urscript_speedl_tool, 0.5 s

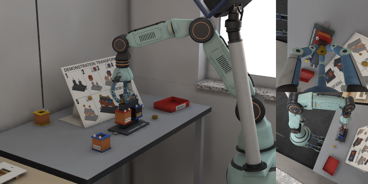R -70 570 1869, 0 100 0, -72 0 69, 22, tips 0 -19 146, 16 10 146, -16 9 147. Base. Camera 717, 0 28 96, 100 1 0

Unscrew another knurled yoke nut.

speedl(in_tool([0.002, 0.000, 0.000, -0.01, 0.00, -2.24]), a=5)
rq_move(243)
set_thumb([0.000, 0.000, 0.000])
set_index([0.000, 0.000, 0.000])
set_middle([0.000, 0.000, 0.000])
set_base([0.000, 0.000, 0.000])
